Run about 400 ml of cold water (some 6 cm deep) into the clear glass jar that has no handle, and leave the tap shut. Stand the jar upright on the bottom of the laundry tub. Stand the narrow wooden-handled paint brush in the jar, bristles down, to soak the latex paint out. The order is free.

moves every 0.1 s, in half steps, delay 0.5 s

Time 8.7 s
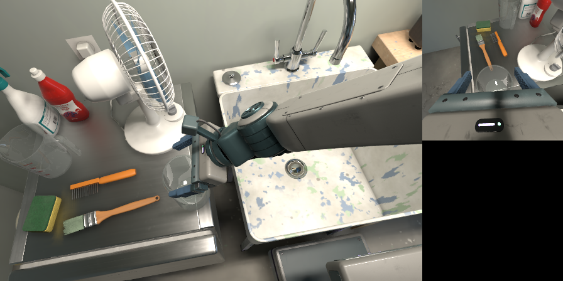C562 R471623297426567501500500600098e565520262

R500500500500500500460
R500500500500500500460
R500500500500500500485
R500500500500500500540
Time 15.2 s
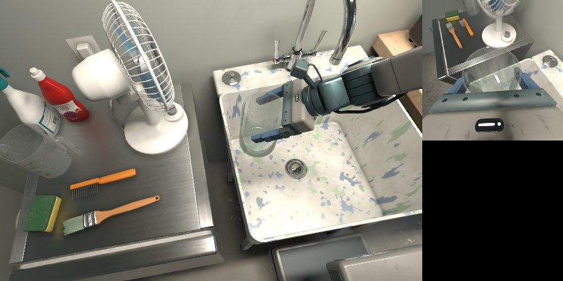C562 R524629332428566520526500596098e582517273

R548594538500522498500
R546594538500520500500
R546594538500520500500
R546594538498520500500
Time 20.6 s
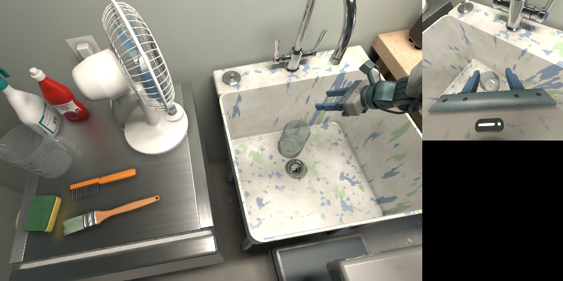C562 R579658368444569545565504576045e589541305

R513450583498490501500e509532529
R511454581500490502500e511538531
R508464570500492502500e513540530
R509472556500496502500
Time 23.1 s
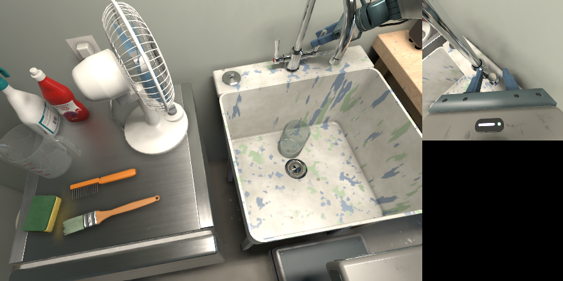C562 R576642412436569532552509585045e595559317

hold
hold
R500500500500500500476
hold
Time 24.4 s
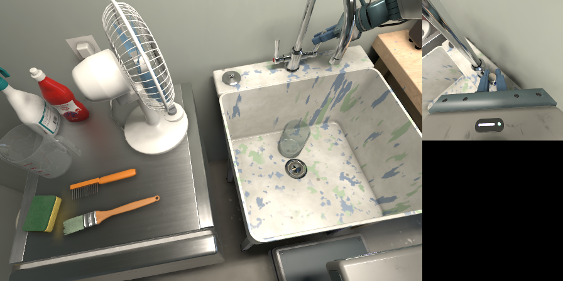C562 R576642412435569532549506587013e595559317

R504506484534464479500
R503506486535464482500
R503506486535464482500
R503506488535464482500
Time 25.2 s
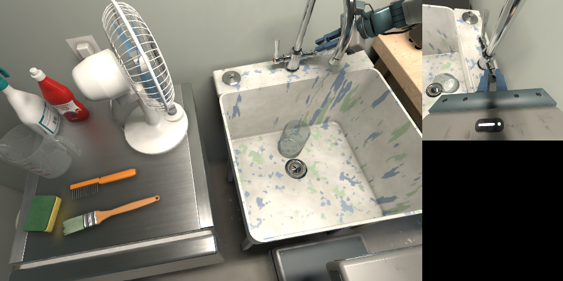C562 R577644405435569532502459591013e596554315

R501502496516486494500e494498499
R500502498509492496500
R500500500
hold
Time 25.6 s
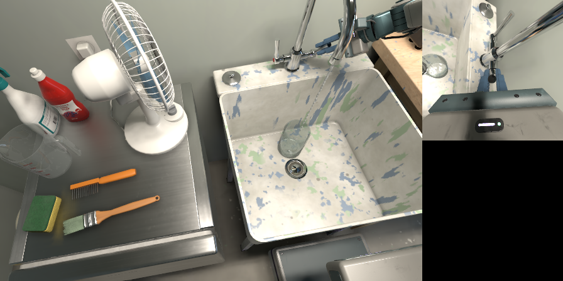C562 R577645403435569531475442578013e597553315

hold
hold
hold
hold
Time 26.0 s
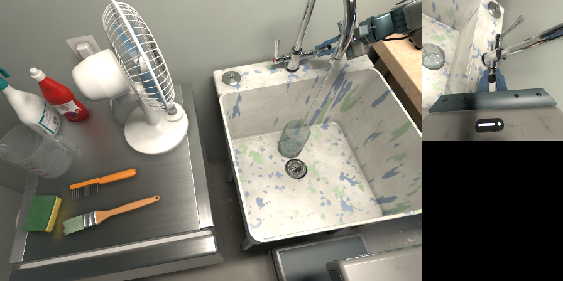C562 R577646402435570531468438572013e596553314

hold
hold
hold
hold
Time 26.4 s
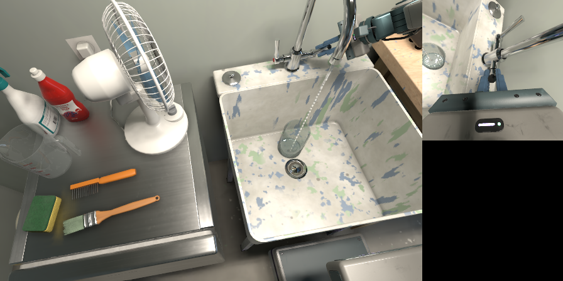C562 R577646402435570531468438572013e596553314

hold
hold
hold
hold
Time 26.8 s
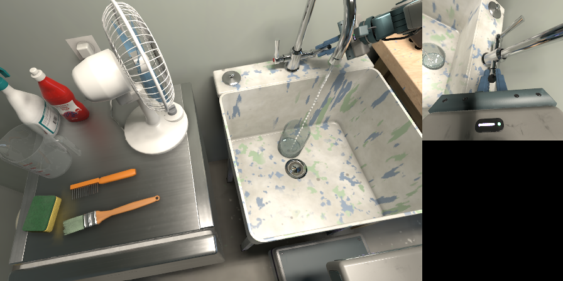C562 R577646402435570531468438572013e596553314

hold
hold
hold
hold
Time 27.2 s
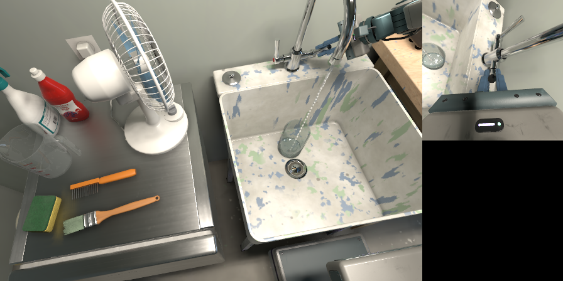C562 R577646402435570531468438572013e596553314

hold
hold
hold
hold
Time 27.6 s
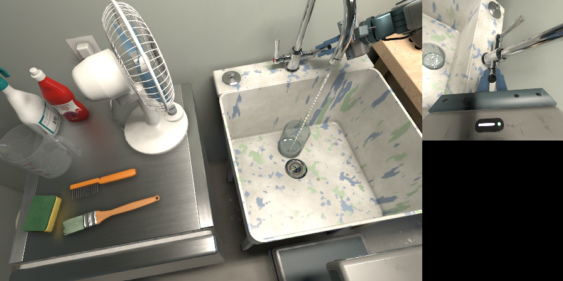C562 R577646402435570531468438572013e596553314

hold
hold
hold
hold
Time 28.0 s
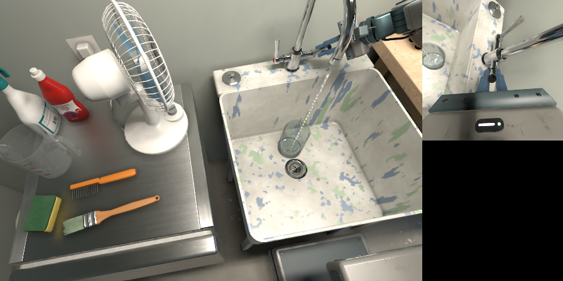C562 R577646402435570531468438572013e596553314

hold
hold
hold
hold
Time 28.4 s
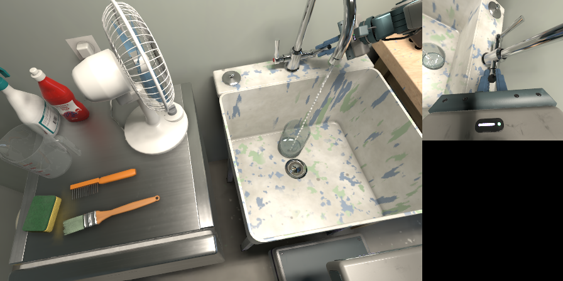C562 R577646402435570531468438572013e596553314

hold
hold
hold
hold
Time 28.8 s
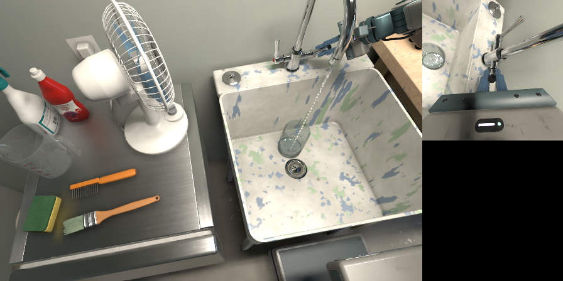C562 R577646402435570531468438572013e596553314

hold
hold
hold
hold
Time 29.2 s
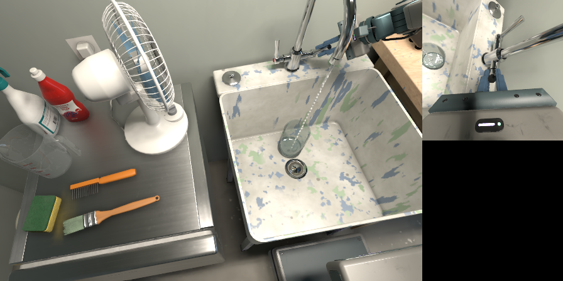C562 R577646402435570531468438572013e596553314

hold
hold
hold
hold
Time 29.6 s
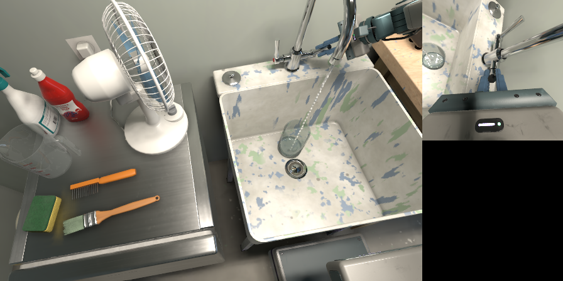C562 R577646402435570531468438572013e596553314

hold
hold
hold
hold
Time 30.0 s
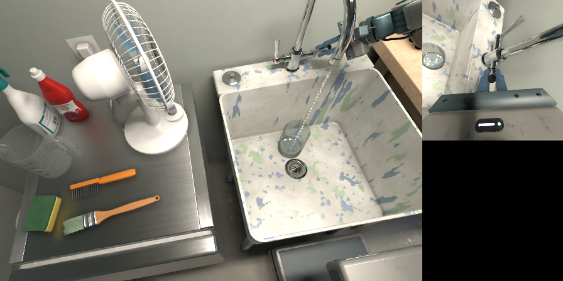C562 R577646402435570531468438572013e596553314

hold
hold
hold
hold
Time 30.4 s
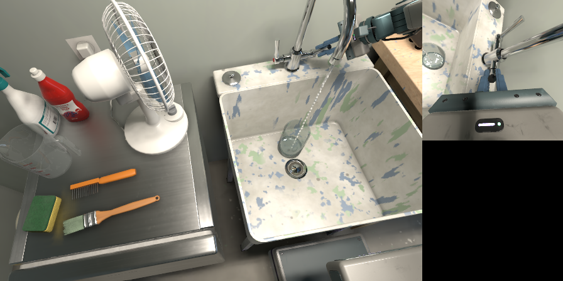C562 R577646402435570531468438572013e596553314

hold
hold
hold
hold
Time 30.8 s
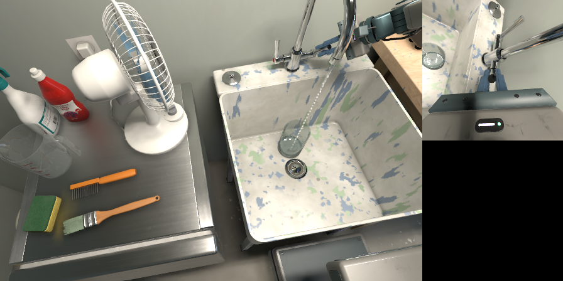C562 R577646402435570531468438572013e596553314

hold
hold
hold
hold
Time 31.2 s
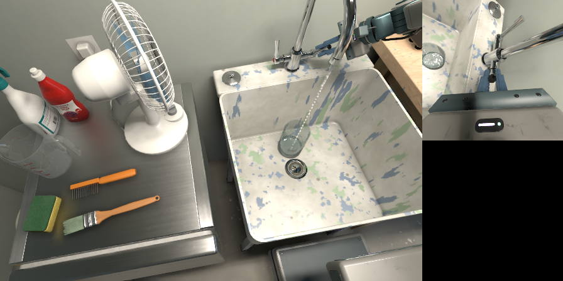C562 R577646402435570531468438572013e596553314

hold
hold
hold
hold
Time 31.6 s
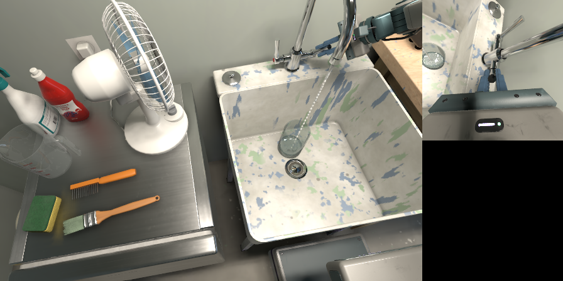C562 R577646402435570531468438572013e596553314

hold
hold
hold
hold
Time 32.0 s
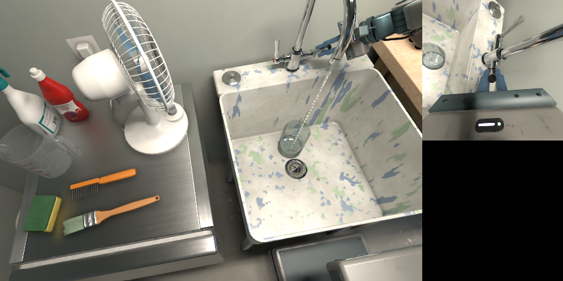C562 R577646402435570531468438572013e596553314

hold
hold
hold
hold
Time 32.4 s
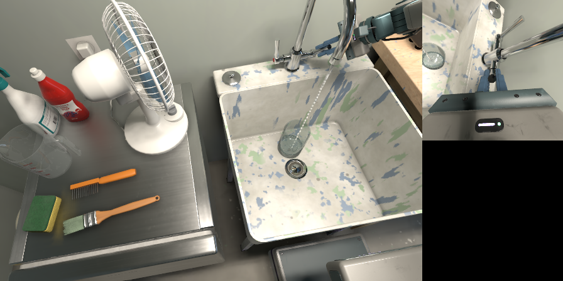C562 R577646402435570531468438572013e596553314

hold
hold
hold
hold
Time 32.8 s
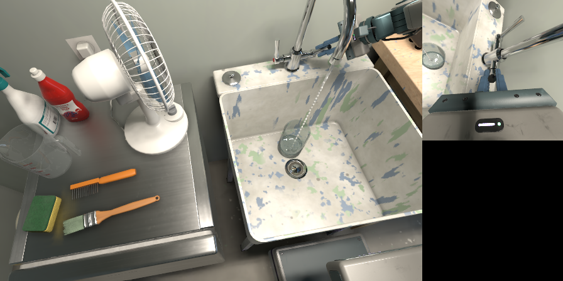C562 R577646402435570531468438572013e596553314

hold
hold
hold
hold
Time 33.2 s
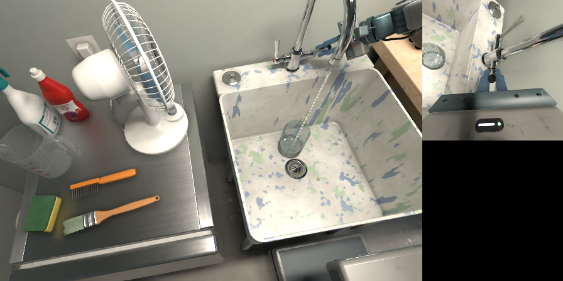C562 R577646402435570531468438572013e596553314

hold
hold
hold
hold
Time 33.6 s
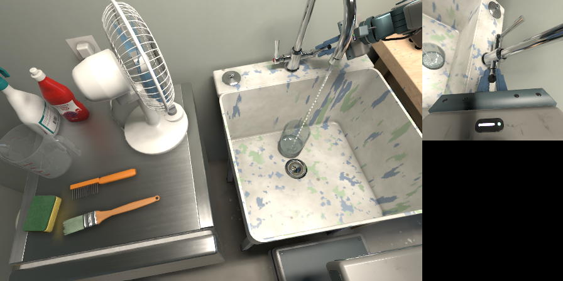C562 R577646402435570531468438572013e596553314

hold
hold
hold
hold
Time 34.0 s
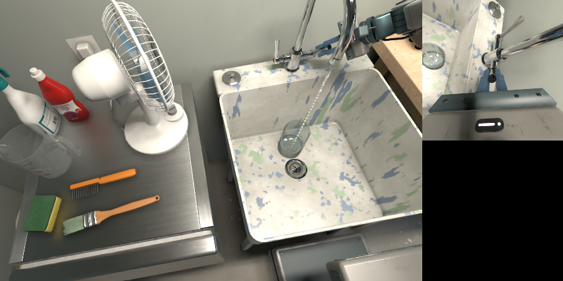C562 R577646402435570531468438572013e596553314

hold
hold
hold
hold
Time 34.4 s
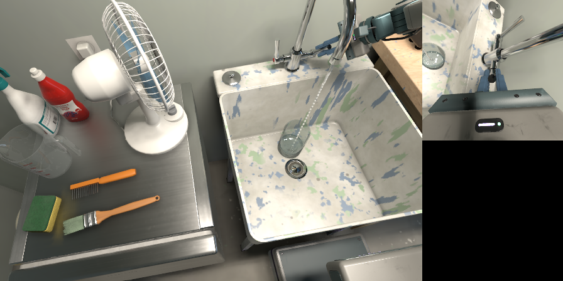C562 R577646402435570531468438572013e596553314

hold
hold
hold
hold
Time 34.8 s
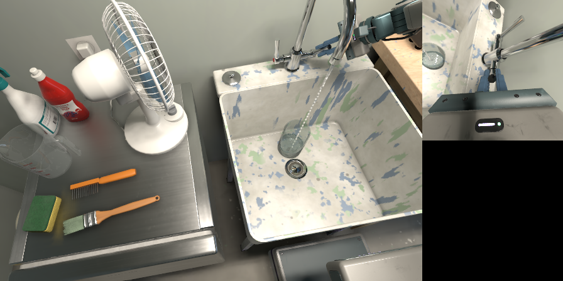C562 R577646402435570531468438572013e596553314

hold
hold
hold
hold
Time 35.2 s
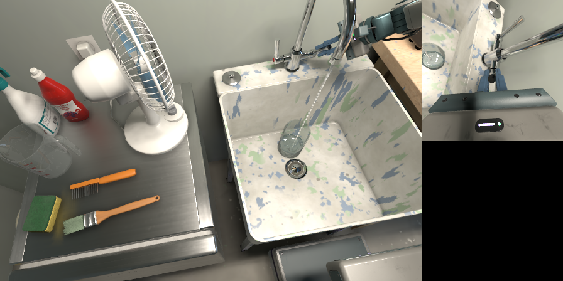C562 R577646402435570531468438572013e596553314

hold
hold
hold
hold
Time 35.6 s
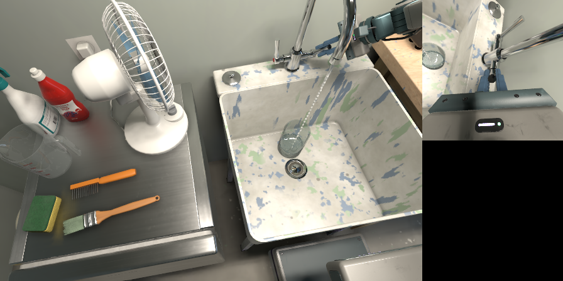C562 R577646402435570531468438572013e596553314

hold
hold
hold
hold
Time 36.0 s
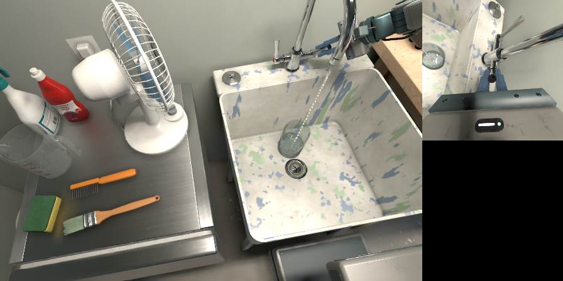C562 R577646402435570531468438572013e596553314

hold
hold
hold
hold
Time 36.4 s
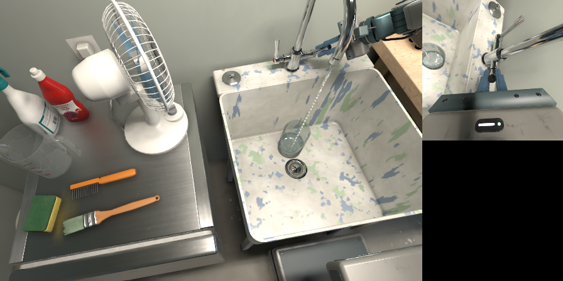C562 R577646402435570531468438572013e596553314

hold
hold
hold
hold
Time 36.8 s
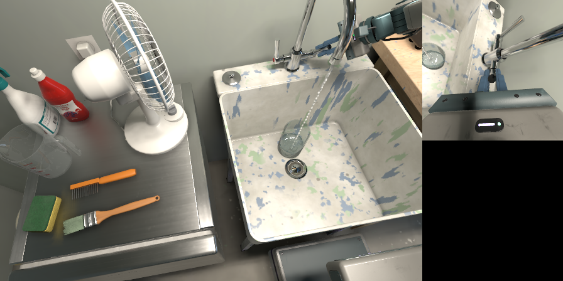C562 R577646402435570531468438572013e596553314

hold
R500498502498504501500
R499496504491512504500
R498494508481522510500
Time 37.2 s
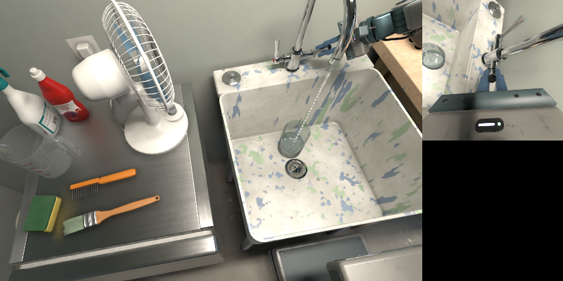C562 R577646402435570531468438572013e596553314

R497492512472530514500
R497492514467536517500
R497492514465540518500
R497492514465540518500
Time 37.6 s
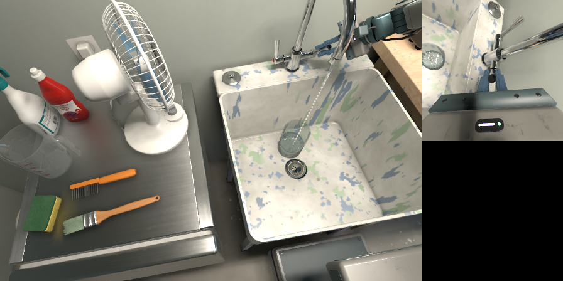C562 R577645402435570532471440574013e596553314

R496492516463540518500
R496494517462540520500
R496494517464540520500
R496496517465540518500
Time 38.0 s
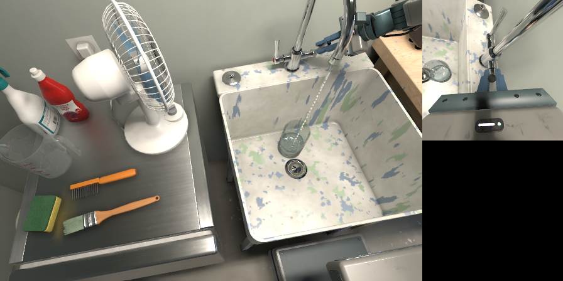C562 R577644404436570532497456590013e595554315

R495496519465538516500
R495498519470532515500
R495498519476526513500
R496498516486516509500
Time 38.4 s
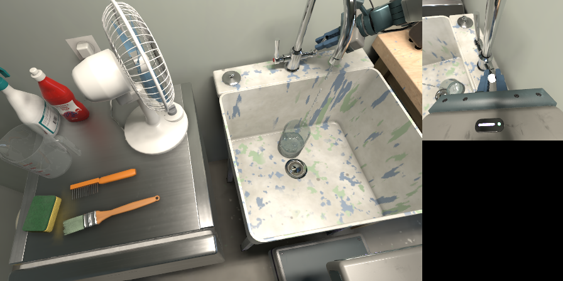C562 R577643408435569532530485594013e595556316

R497500512495508505500
hold
hold
R496500509498502501532
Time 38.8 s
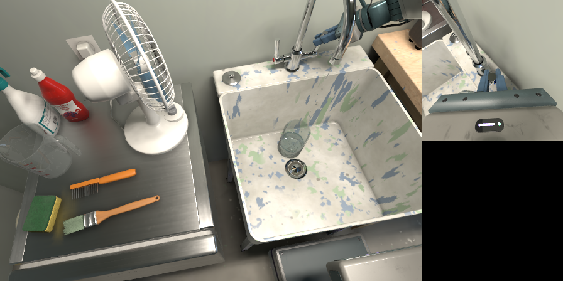C562 R576642411436570532549505587013e595559317

hold
hold
hold
R503498497
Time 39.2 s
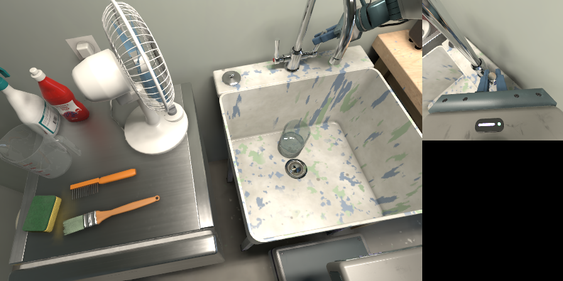C562 R576642412436570532551507586013e595559317

hold
R500500500
hold
hold
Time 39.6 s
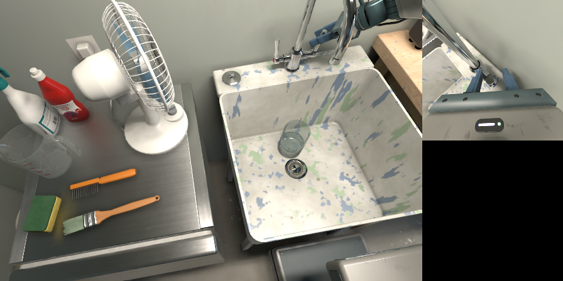C562 R575642413436570532552508585045e595560318

R505494497e496498499
R512488493e499492498
R520478484e502478490
R526472476502498500500
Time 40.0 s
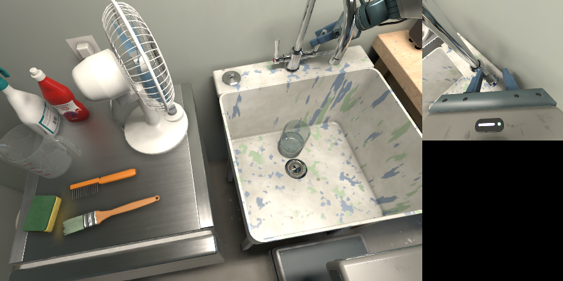C562 R576642413436570532552508585045e595560318

R526470459501494502500
R522474442501492502500
R511484422503488503500
R498496405503486505500
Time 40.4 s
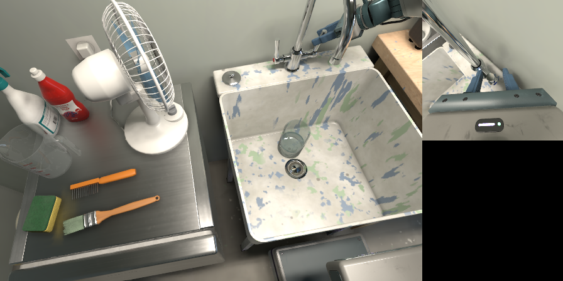C562 R578640411436570532552508585045e595558317

R488508394503482505500e498452467
R484512387505480505500e498458467
R481516384505480505500e499462469
R479516384502480507500e501466471
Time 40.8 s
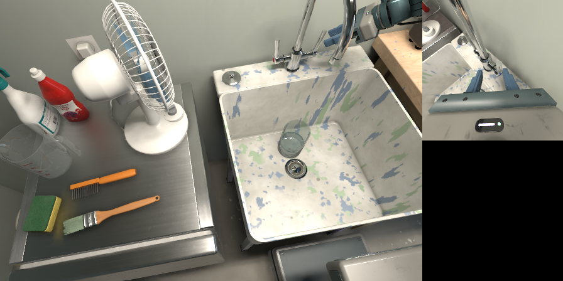C562 R582635399433568530547507588045e597547311

R473516389503482505500
R464516393503482505500
R453516398501484502500
R442516406500488502500
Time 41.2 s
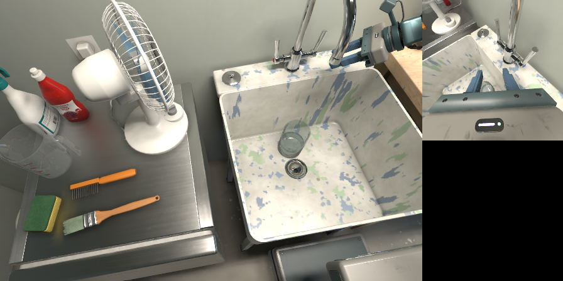C562 R579637376427564523535506593045e597538304

R428516413498490501500
R418514421498490500500
R413514427498486500500e458492479
R407514432500482500500e455500483
